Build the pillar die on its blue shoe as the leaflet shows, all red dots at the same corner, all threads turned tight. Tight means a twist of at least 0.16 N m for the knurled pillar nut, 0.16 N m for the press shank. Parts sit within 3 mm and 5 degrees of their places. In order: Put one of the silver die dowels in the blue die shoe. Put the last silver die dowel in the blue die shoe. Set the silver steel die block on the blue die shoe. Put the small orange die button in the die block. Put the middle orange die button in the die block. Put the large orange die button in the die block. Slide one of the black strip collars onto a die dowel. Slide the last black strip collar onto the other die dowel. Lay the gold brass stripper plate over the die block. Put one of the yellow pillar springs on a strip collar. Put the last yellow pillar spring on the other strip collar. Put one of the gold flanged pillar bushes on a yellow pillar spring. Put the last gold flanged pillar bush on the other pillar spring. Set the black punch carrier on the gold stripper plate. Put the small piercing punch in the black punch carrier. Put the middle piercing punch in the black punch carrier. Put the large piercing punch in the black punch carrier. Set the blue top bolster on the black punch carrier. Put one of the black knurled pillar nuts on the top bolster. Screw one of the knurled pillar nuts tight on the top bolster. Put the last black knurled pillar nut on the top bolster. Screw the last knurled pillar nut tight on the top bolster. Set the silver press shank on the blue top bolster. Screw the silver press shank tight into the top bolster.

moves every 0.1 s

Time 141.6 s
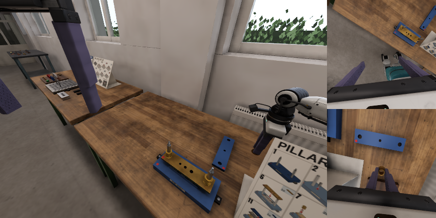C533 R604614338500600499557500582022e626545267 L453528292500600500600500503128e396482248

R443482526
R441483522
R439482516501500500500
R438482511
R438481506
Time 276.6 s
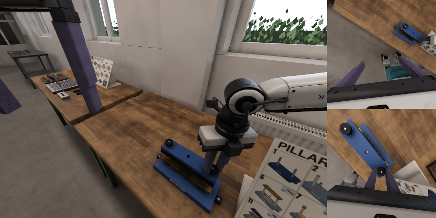C533 R539596305500600500600500498029e607510279 L453528292500600500600500503128e397482248

R501500499500557500500
R501500499500556500500
R501500499500556500500e495489496
R501500499500556500500
R500500499500556500500
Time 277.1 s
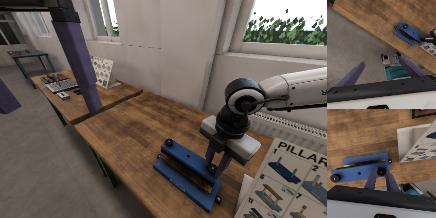C533 R539596305500600500547500412029e604504277 L453528292500600500600500503128e397482248

R500500499500552500512e494487496
R500500499500533500500
hold
hold
R500500500
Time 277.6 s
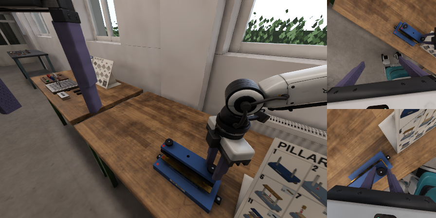C533 R539596305500600500510500400041e603500276 L453528292500600500600500503128e396482248

hold
R500500501500496500500
R500500500500477500500
R500500500500455500500
R500500500500445500500
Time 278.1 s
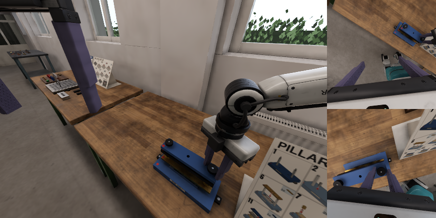C533 R539596305500600500553500415041e604503277 L453528292500600500600500503128e396482248

R500500500500444500500e506510502
R500500500500443500500
R500500500500443500500
R500500500500443500500e505509502
R500501500500443500500
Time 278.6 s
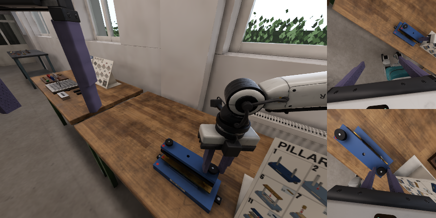C533 R539595305500600500600500495041e607509278 L453528292500600500600500503128e396482248

R500500500500444500500
R500500500500444500500e504508502
R500500500500443500500
R500500500500443500500
R500500500500443500500e502507501
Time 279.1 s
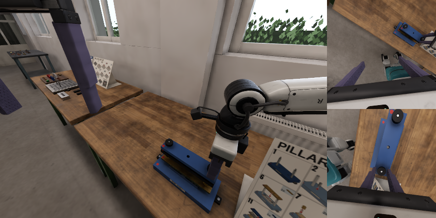C533 R539596305500600500543500590041e609514280 L453528292500600500600500503128e396482248

R500500501500443500500
R500500500499444500500
R500500500499444500500e501507502
R500501500500443500500
R500500500500443500500
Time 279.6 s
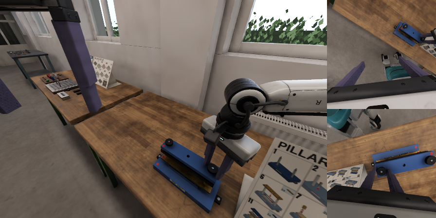C533 R539596305500600500441500581041e610518281 L453528292500600500600500503128e397482248

R500500500500444500500e501504501
R500500500500444500500
R500500500500443499500
R500500500500447500460
R500500500500467500500
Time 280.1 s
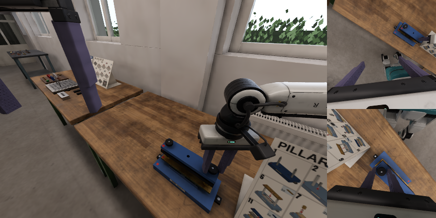C533 R539596305500600500400500501041e610522281 L453528292500600500600500503128e397482248

R501500500500488500500
R500500500
hold
hold
R501500500500525500500e498494499
R501500500500550500500
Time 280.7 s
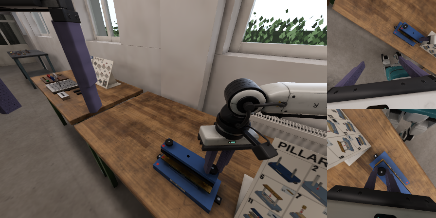C533 R539596305500600500400500494029e610521281 L453528292500600500600500503128e397482248

R501500500500558500500
R501500500500559500500e498491498
R501500500500559500500
R501500500500559500500
R501500500500559500500e498492498
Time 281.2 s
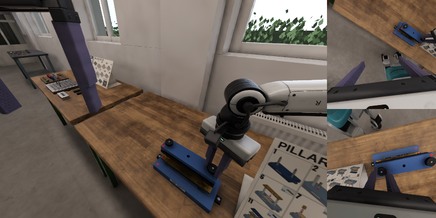C533 R539596305500600500458500591029e610518281 L453528292500600500600500503128e397482248

R501500500500559500500
R501500500500560500500
R501500500500560500500e498491498
R501500500500559500500
R501500500500559500500
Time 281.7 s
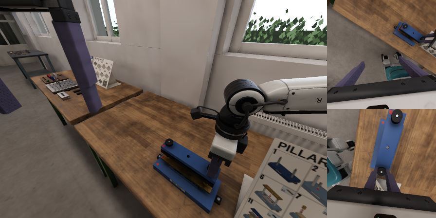C533 R539596305500600500562500578029e608513280 L453528292500600500600500503128e397482248

R501500500500559500500e497490497
R501500500500557500500
R501500500500546500500
R501500500500534500500
R501500500500528500500
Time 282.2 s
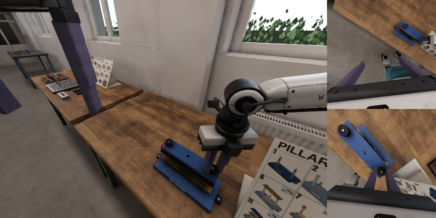C533 R539596305500600500600500504029e607510279 L453528292500600500600500503128e397482248

R501500500500527500500e498493497
R501500500500527500500
R501500500500526500500
R501500500500518500500
hold
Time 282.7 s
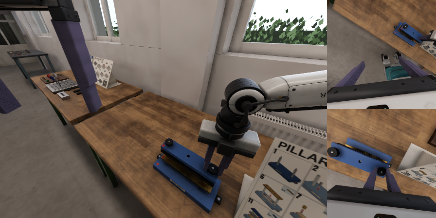C533 R539596305500600500592500460031e606507278 L453528292500600500600500503128e397482248

hold
R501500499500501500510
hold
hold
hold
R500500500500501500500
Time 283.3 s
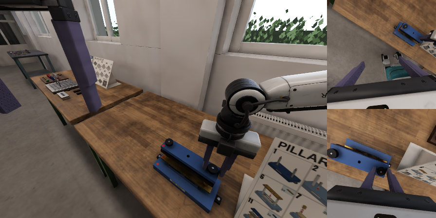C533 R539596305500600500590500457041e606507278 L453528292500600500600500503128e397482248

hold
R500499501
R502492502
R504484504
R511483510
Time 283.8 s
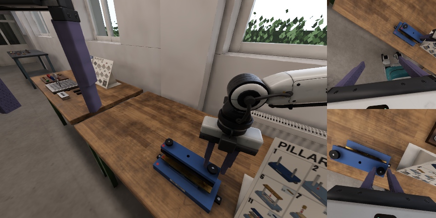C533 R540592306500600500590500457041e607506277 L453528292500600500600500503128e397482248

R519486517500499500500
R530495526500498500500
R539503534500498500497e513510494
R544510537500498499500
R548513537501498499496
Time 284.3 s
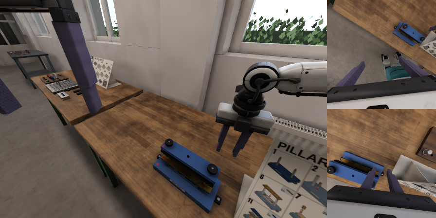C533 R555590319499600499591500459041e613511273 L453528292500600500600500503128e396482248

R552515531
R556514524501498500500
R558515512501497499500e520522484
R560515500
R559514489501498499500
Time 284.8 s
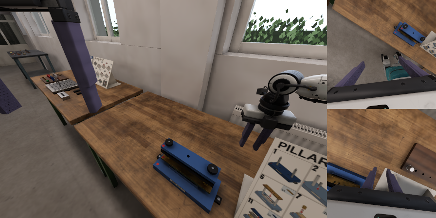C533 R588599331500600500593500463037e624522265 L453528292500600500600500503128e396482248

R557513481500498500497
R554513477500498500500
R551512477500498499500
R542510480
R532508485500499499500
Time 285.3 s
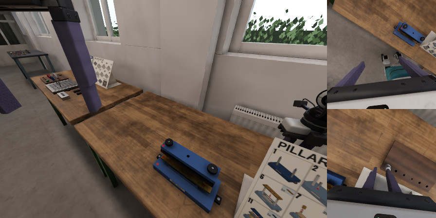C533 R616605320499600500594501466034e634533247 L453528292500600500600500503128e396482248

R519508491
R509509496
R503509499
R501507500
hold
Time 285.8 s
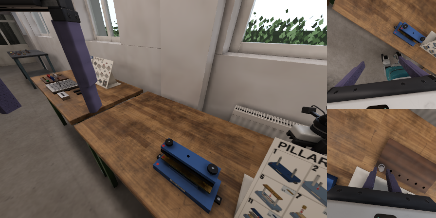C533 R621610317500600500594500467034e635535244 L453528292500600500600500503128e397482248

R500501500
hold
hold
R499507499
R499514498
R500518498
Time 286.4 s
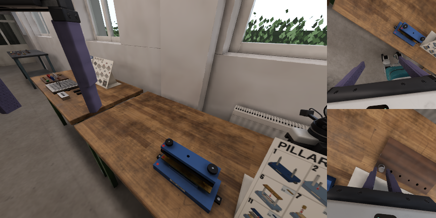C533 R621612317500600500594500467034e635536244 L453528292500600500600500503128e397482248

R500519499
R499517500e500505504
R500514500500500500466e500505502
hold
R500502500500500500500
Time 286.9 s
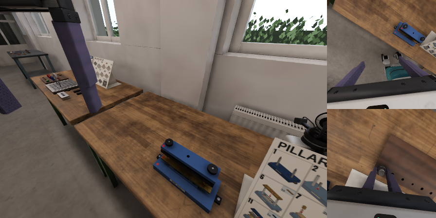C533 R621621317500600500594500467034e635538245 L453528292500600500600500503128e396482248

hold
hold
hold
R500498500
R500490500
R499479501
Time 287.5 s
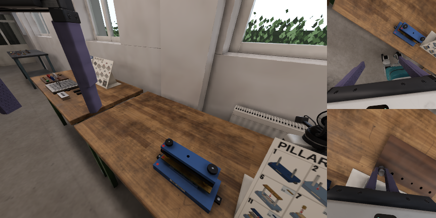C533 R621618317500600500594500467024e635538244 L453528292500600500600500503128e396482248

R497465502500497500500
R494456503500493500500
R488458507500486500500
R481466511499478500500
R474477516499469500500
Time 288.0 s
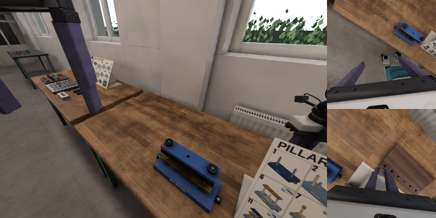C533 R615598321500600500600500493024e634534247 L453528292500600500600500503128e396482248

R467485519500462500500
R464490521500457500500e487484528
R462491523500454500500
R461492523501454500500
R460493521500453501500
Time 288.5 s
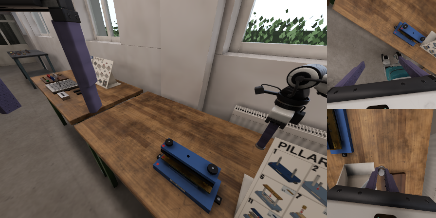C533 R594593332501600500572500570024e627527263 L453528292500600500600500503128e397482248

R461492518500453501500
R461492514500453501500e481491524
R460493510501453500500e482491521
R460492507501453500500e482494520
R460493503500453500500e483496518
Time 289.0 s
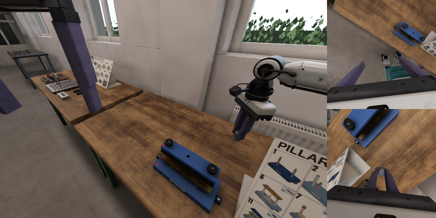C533 R572589338501600500491500600024e616523276 L453528292500600500600500503128e397482248

R460492499500454501500e483497517
R460492495500454501500e484495514
R460493491500453500500
R460492487500453500500
R460492484499453500500
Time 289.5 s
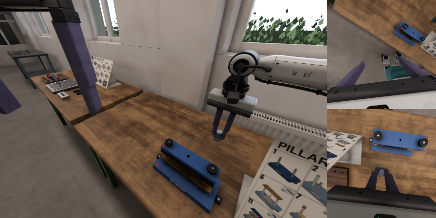C533 R553586334500600500422500563024e608521283 L453528292500600500600500503128e397482248

R460492482500453500500
R460492480500453500500e483494510
R460493479499454501500e481494511
R461493479499455501500e481496511
R466493482500460500500e481497510
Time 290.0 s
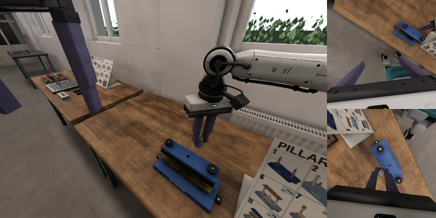C533 R529582323500600500404500472024e598518290 L453528292500600500600500503128e397482248

R472495485500468500500e483499509
R481499490500478500500e489500506
R489503494500487501500
R496505498
R499506500
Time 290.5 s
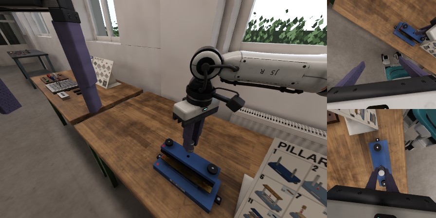C533 R522583319500600500416500445024e592519293 L453528292500600500600500503128e396482248

R500505500
R500503500
hold
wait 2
R501501500
R501503500
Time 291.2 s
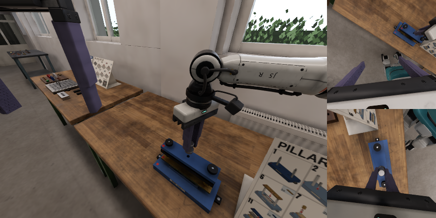C533 R522584319500600500416500446024e592520293 L453528292500600500600500503128e396482248

R500505500
R500505500
R500505500
R501505500
R501505500
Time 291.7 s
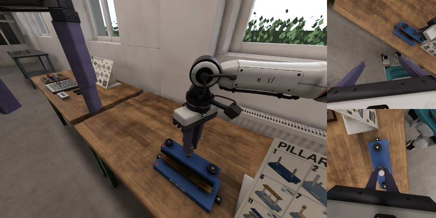C533 R522587319500600500416500446024e593521293 L453528292500600500600500503128e396482248

R500505500
R500505500
R500505500
R500505500
R500505500
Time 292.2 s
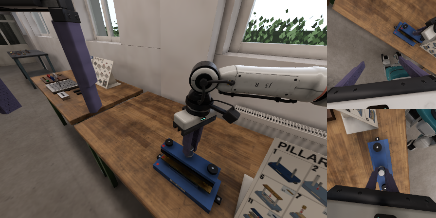C533 R522590319500600500416500446024e593523293 L453528292500600500600500503128e396482248

R500503500
hold
hold
R501500500500524500500
R500501500500548499500e498493499
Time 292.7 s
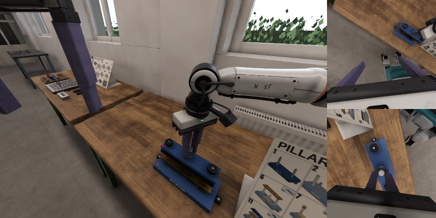C533 R522591319500600500405500468024e593523293 L453528292500600500600500503128e397482248

R500501500500556499500
R501501500500557500500e499489497
R501501500500558500500
R501501500500558500500
R501501500500558500500
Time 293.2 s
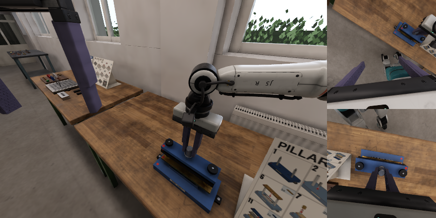C533 R522591319500600500427500569024e592518292 L453528292500600500600500503128e397482248

R501501500500558500500e497491498
R501501500500557500500
R501501500500557500500
R501501500500558500500e496489497
R501501500500558500500
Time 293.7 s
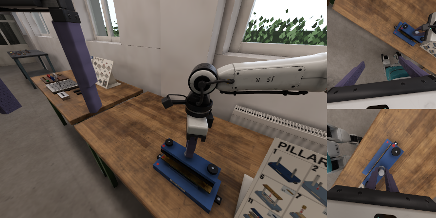C533 R522591319500600500527500596024e591513291 L453528292500600500600500503128e397482248

R501501500500557500500
R501501500500557500500
R501501500500558500500e495487496
R501501500500558500500
R501501500500558500500
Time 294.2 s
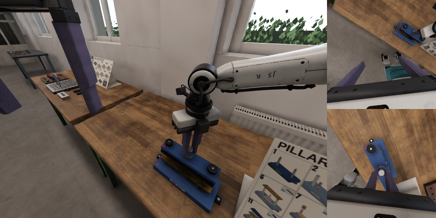C533 R522591319500600500595500532024e589507289 L453528292500600500600500503128e397482248

R500501500500558500500
R500501500500557500500e492485494
R500501500500557500500
R500501500500558500500
R500501500500558500500
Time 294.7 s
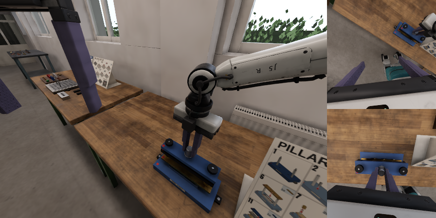C533 R522591319500600500572500431024e585499286 L453528292500600500600500503128e397482248

R500501500500557500500
R500501500500553500510e488484493
R500501500500534500509
hold
hold
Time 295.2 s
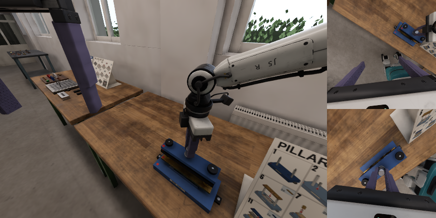C533 R522591319500600500507500400033e581494283 L453528292500600500600500503128e397482248

hold
R500500500
R500499500500496500500
R500499500500477500500
R500499500500456500500
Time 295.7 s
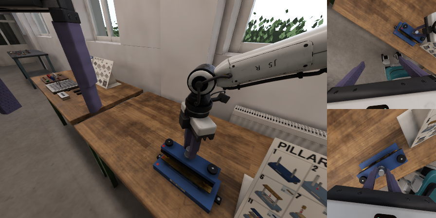C533 R522591319500600500531500405033e582495284 L453528292500600500600500503128e396482248

R500500500500446500500
R500500500500444500500
R500500500500444500500
R500500501500444500500
R500500501500444500500e506511504
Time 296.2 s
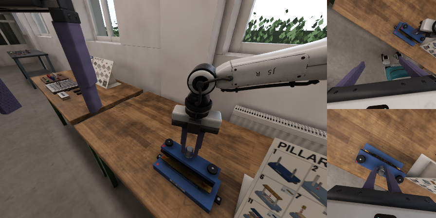C533 R522591319500600499598500480033e587503288 L453528292500600500600500503128e396482248

R500500500500444500500
R500500499500444500500
R500500500500444501500
R500501500500444500500e505510503
R500501500500444500500
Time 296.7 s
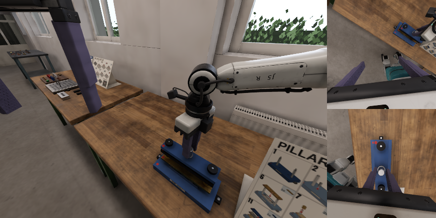C533 R522591319500600500566500575033e590510290 L453528292500600500600500503128e396482248

R499500500500444500500
R500500500500444500500
R500500500500444500500e502507502
R500500500499444500500
R500500500500444500500
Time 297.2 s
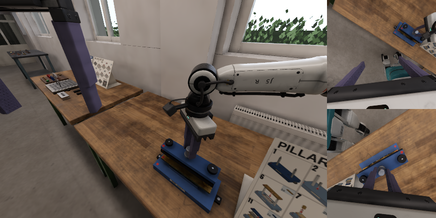C533 R522591319500600500476500597033e591515292 L453528292500600500600500503128e396482248

R500500500500444500500
R500500500500444500500e501507502
R500500501500445500500
R500500500500445500500
R500500500500444499500
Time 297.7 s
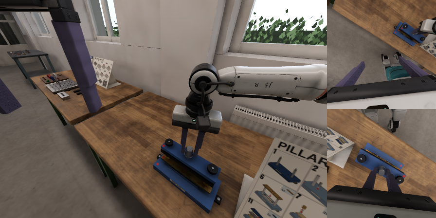C533 R522591319500600500402500518033e593520293 L453528292500600500600500503128e396482248

R500500500500444499500e500505502
R500500500500444500500
R500500500500444500500
R500501500500448500467
R500500500500467500500
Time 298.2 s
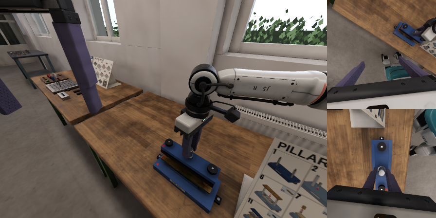C533 R522592319500600500427500431033e593525294 L453528292500600500600500503128e396482248

hold
hold
hold
hold
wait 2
R500500500500523500500e498493499
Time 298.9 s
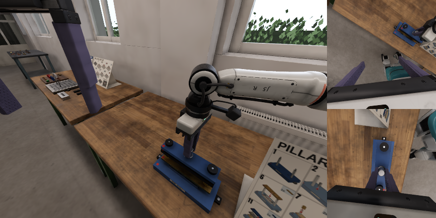C533 R522591319500600500431500427024e593525294 L453528292500600500600500503128e396482248

R500500500500547500500
R500500500500555500500
R500500500500556500500
R500500500500556500500e498491498
R500500500500556500500
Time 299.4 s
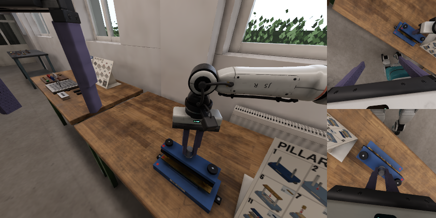C533 R522591319500600500401500512024e592521293 L453528292500600500600500503128e396482248

R501500500500556500500
R501500501500556500500e500491497
R501500500500556500500
R501500500500556500500
R501500500500556500500e498490497
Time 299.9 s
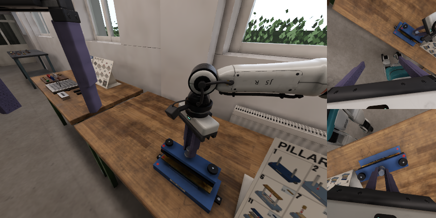C533 R522591319500600500471500596024e592516292 L453528292500600500600500503128e397482248

R501500500500556500500
R501500500500556500500
R501500500500556500500
R501500500500556500500e496488496
R501500500500556500500
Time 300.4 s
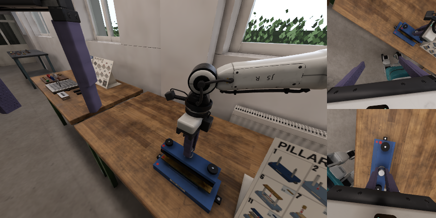C533 R522591319500600499561500579024e590511290 L453528292500600500600500503128e397482248

R501500500500556500500
R501500500500556499500
R501500499500556499500e494485495
R501500499500556500500
R500501499500556499500
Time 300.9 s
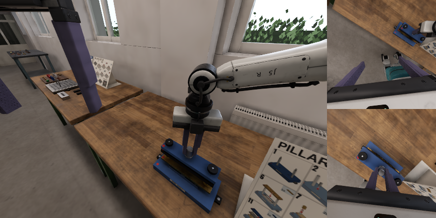C533 R522591319500600500597500475024e588504288 L453528292500600500600500503128e397482248

R500500499500556499500
R500500500500556500500
R501501500500556500500e490484493
R500501500500556500500
R500500500500552499510
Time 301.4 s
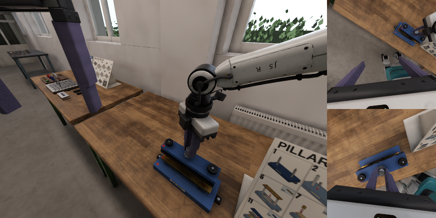C533 R522591319500600500536500407024e583497285 L453528292500600500600500503128e397482248

R500500500500532499509
R500500500500511500500
hold
hold
hold
